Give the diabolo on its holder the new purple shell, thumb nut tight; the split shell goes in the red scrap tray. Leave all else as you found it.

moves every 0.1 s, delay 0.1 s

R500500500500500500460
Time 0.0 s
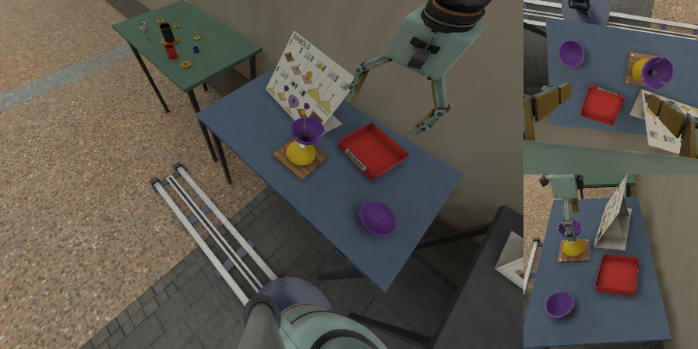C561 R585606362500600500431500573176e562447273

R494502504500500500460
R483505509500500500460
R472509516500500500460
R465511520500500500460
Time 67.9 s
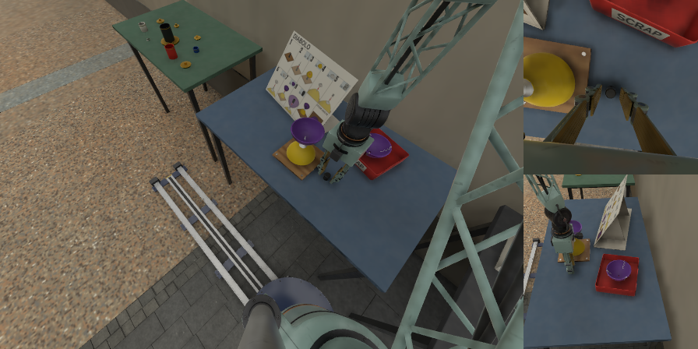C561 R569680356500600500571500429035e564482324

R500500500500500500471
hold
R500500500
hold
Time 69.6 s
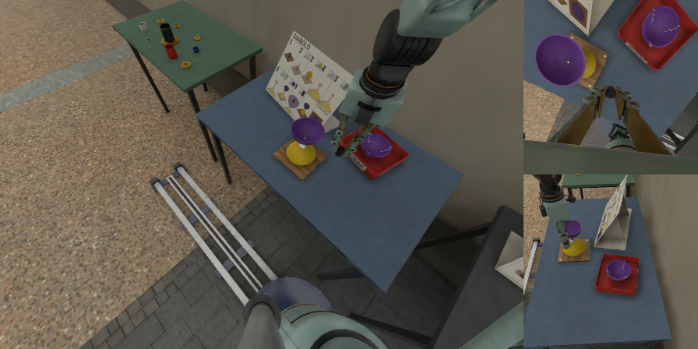C561 R566632359501600501592500460024e556454287

R470486536499491501500
R467496539499491501500
R465503540500491501500
R466508538501491501500
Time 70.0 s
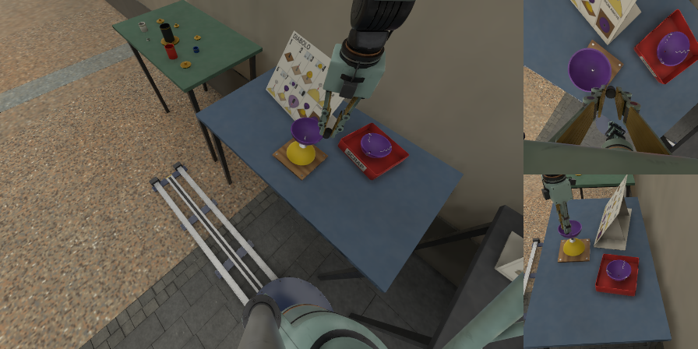C561 R553628374501600498596499472024e549458294

R473519532502490501500
R480530523502491501500
R489534513503495502500
R496529505
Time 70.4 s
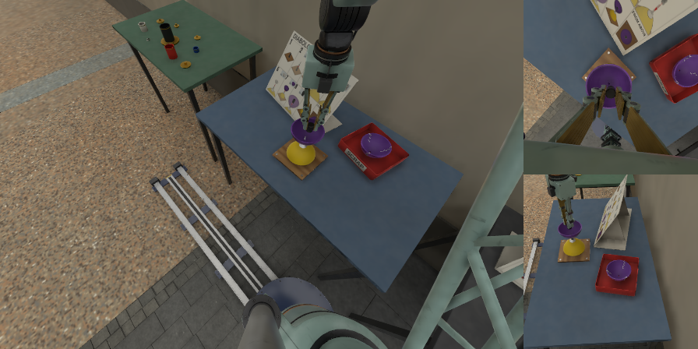C561 R544638384501600498599499484024e545466306

R500521501502500501500
R500514500
R500507500
hold
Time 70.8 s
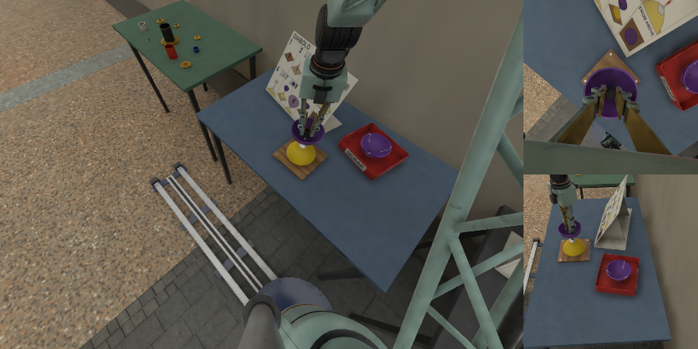C561 R543645384500600500599500484024e545469310

hold
hold
R500501500
R500503500
R501505500
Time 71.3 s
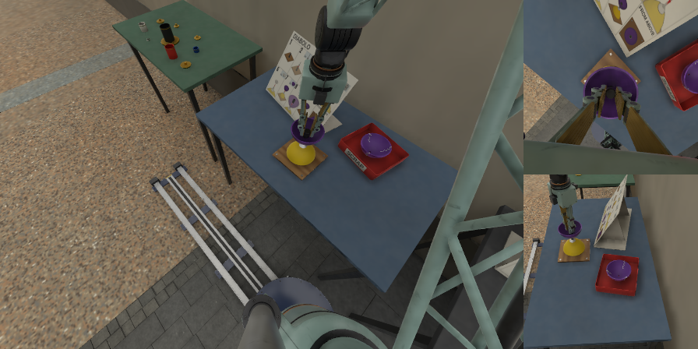C561 R543646384500600500599500484024e545469310

R501506500
R500506500
R500506500
R500506500
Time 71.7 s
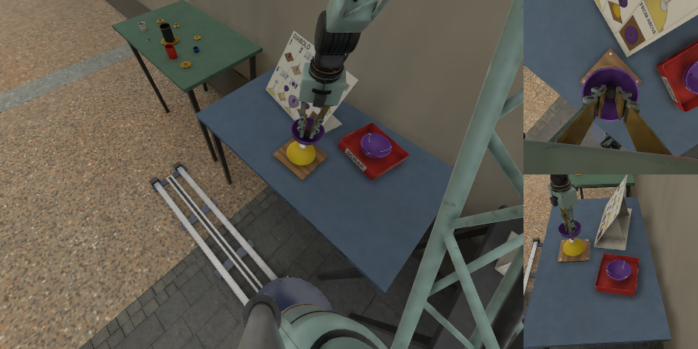C561 R544648384500600500599500484024e545470312

R500505500
R500500500
hold
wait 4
R500500500500517500500
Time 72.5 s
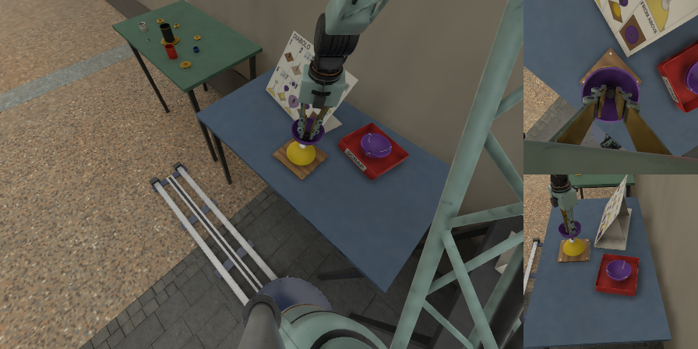C561 R544649384500600500599500484024e545470312

R500500500500534500500
R500500500500541500500
R500500500500541500500
R500500500500541500500
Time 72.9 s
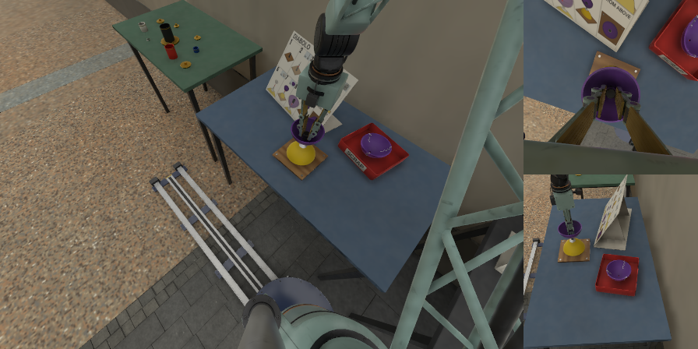C561 R544649384500600500575500434024e545470312

R500500500500541500500
R500500500500542500500
R500500500500542500500
R500500500500541500500
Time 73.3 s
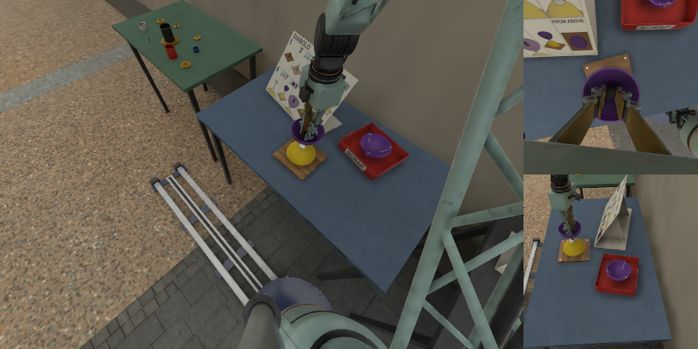C561 R544649384500600500522500403024e545470312

R500500500500541500500
R500500500500542500500
R500500500500542500500
R500500500500541500500
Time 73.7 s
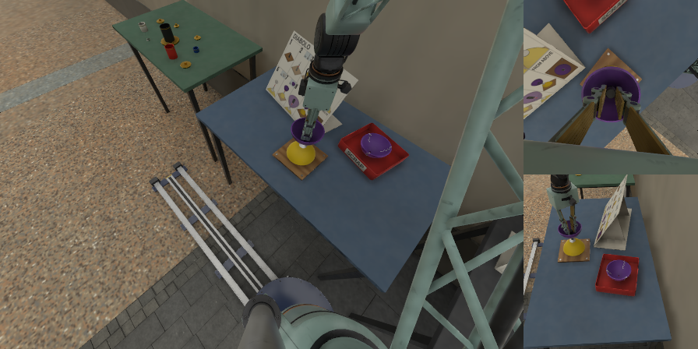C561 R544649384500600500468500405024e545470312

R500500500500541500500
R500500500500542500500
R500500500500542500500
R500500500500542500500
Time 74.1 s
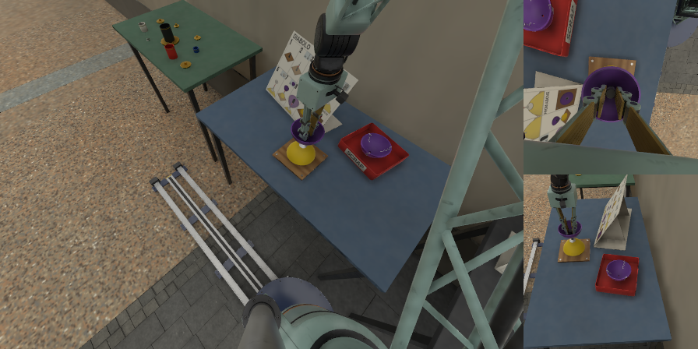C561 R544649384500600500415500448024e545470312

R500500500500541500500
R500500500500541500500
R500500500500542500500
R500500500500542500500
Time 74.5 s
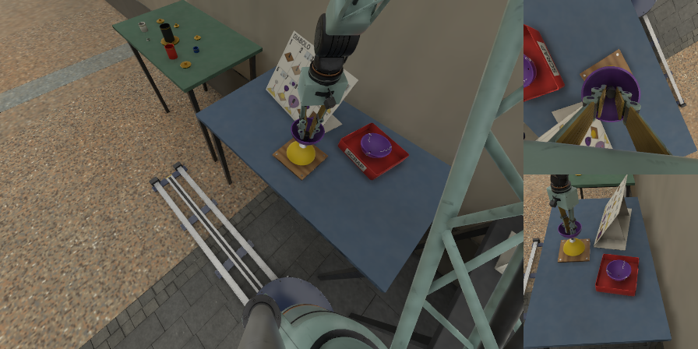C561 R544649384500600500400500508024e545470312

R500500500500541500500
R500500500500541500500
R500500500500542500500
R500501500500542500500
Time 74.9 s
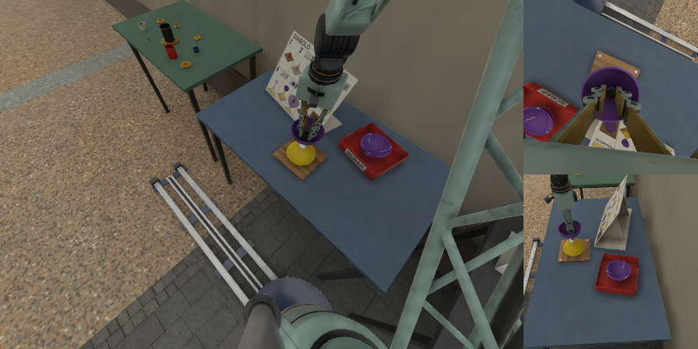C561 R544649384500600500424500565024e545470312

R500501500500541500500
R500501500500541500500
R500501500500542500500
R500501500500542500500
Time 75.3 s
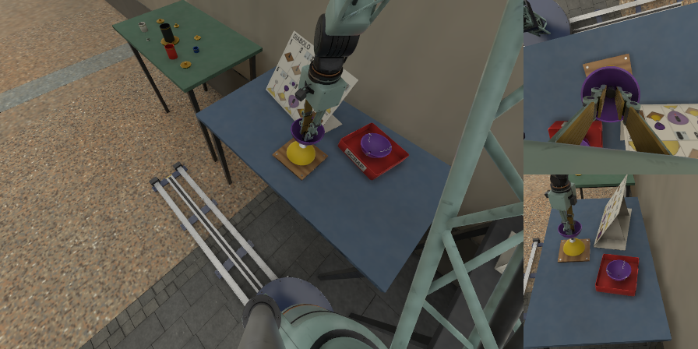C561 R544649384500600500476500597024e545470312

R500501500500542500500
R500501500500542500500
R500501500500541500500
R500501500500541500500
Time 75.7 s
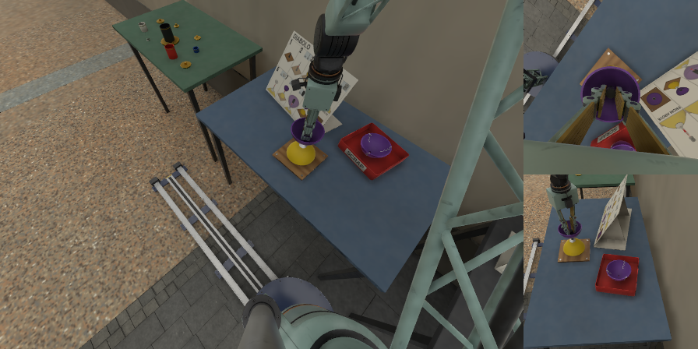C561 R543649384500600500537500593024e545470312

R500501500500542500500
R500501500500542500500
R500501500500541500500
R500501500500541500500
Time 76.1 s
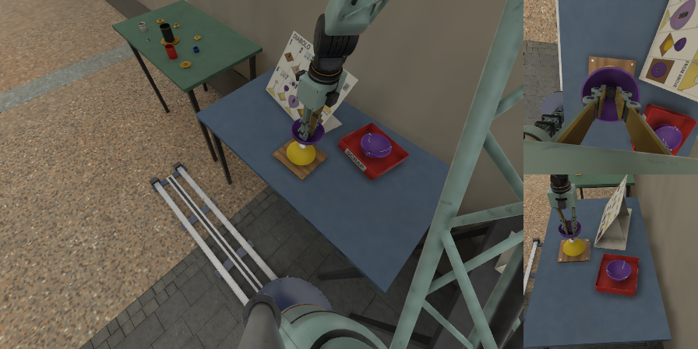C561 R543649384500600500585500553024e545471312

R500501500500536500500
R500501500500521500500
hold
hold
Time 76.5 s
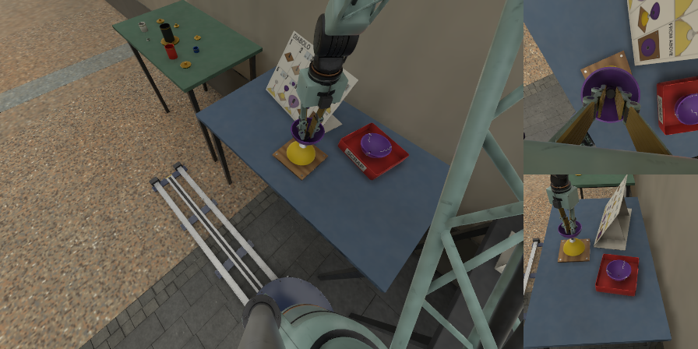C561 R544649384500600500598500522024e545471312

R500501500500501500511
hold
hold
hold
